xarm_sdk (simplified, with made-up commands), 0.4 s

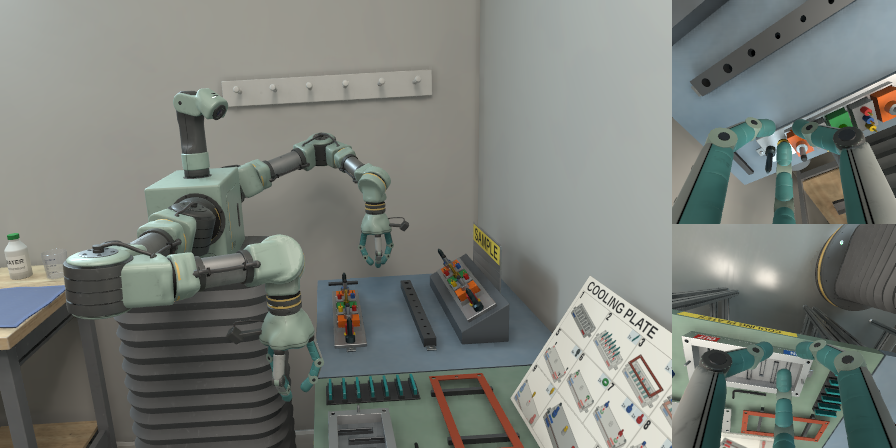R 259 -462 985, 0 0 -100, 31 95 0, 30, tips 0 -22 147, 20 12 147, -20 12 147. L 478 201 989, 0 -1 -100, 2 -100 1, 23, tips 0 19 146, 16 -10 146, -17 -10 147. Base. Camera 347 -1332 1502, 1 97 -25, 100 -2 -6
right.set_servo_cartesian([259.1, -462.2, 984.9, 180.0, 0.2, 161.9])
right.set_gripper_position(177)
right.move_thumb(0.0, -22.5, 146.6)
right.move_index(19.6, 11.9, 146.7)
right.move_middle(-20.0, 11.6, 146.6)
left.set_servo_cartesian([477.8, 200.6, 988.9, 179.6, 0.2, 1.1])
left.set_gripper_position(135)
left.move_thumb(0.0, 19.1, 146.0)
left.move_index(16.4, -9.9, 146.3)
left.move_middle(-17.0, -9.6, 146.7)
base.move(0.0, 0.0, 0.0)

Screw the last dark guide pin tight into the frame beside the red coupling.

right.set_servo_cartesian([259.1, -462.5, 984.7, 180.0, 0.2, 161.9])
right.set_gripper_position(178)
right.move_index(19.7, 11.9, 146.6)
right.move_middle(-19.4, 11.6, 146.9)
left.set_servo_cartesian([499.7, 259.1, 986.2, 179.9, -0.2, 7.5])
left.move_thumb(0.0, 19.6, 146.1)
left.move_index(16.3, -9.7, 146.3)
left.move_middle(-17.1, -9.7, 146.7)
